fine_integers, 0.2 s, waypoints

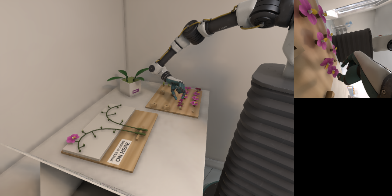R -24 -508 874, 50 48 -72, -45 85 27, 12, tips 15 28 124, 15 66 125, 6 44 74, -10 40 66, -22 39 60. Base. Camera 798 -97 1333, -69 -56 -46, -63 77 2
-2384,-50812,87411,-4617,24041,5438,1218,1532,2767,12416,1547,6615,12521,650,4355,7420,-978,4036,6611,-2168,3915,5995,0,0,0

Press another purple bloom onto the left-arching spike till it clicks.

-2413,-50816,87408,-4621,24031,5431,1195,1591,2735,12432,1516,6572,12524,565,4350,7434,-1058,3993,6610,-2147,3915,6021,17,8,1
